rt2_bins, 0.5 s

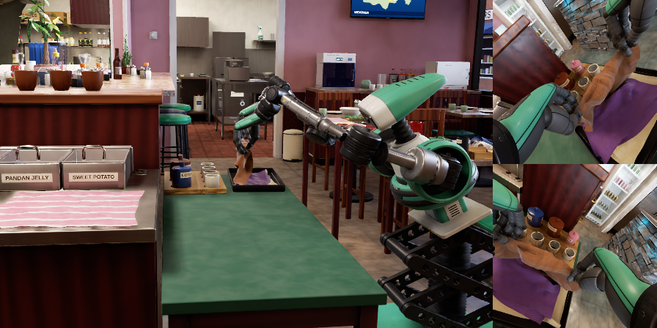R 679 -213 154, 6 12 -99, 99 -10 5, 0, tips 11 54 121, 20 43 123, 3 64 125, -12 49 121, -27 50 109. L 710 -41 132, 2 -8 -100, -88 46 -6, 0, tips 22 -46 118, 21 -62 123, 6 -42 123, -13 -47 121, -28 -49 109. Base. Camera 963 1824 432, -13 -97 -18, -99 13 2

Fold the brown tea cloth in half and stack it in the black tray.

0 113 127 125 128 128 130 255 128 128 128 128 128 128 128 128 128 128 128 128 128 128 128 108 127 124 128 127 133 255 128 128 128 128 128 128 128 128 128 128 128 128 128 128 128 128 128 128
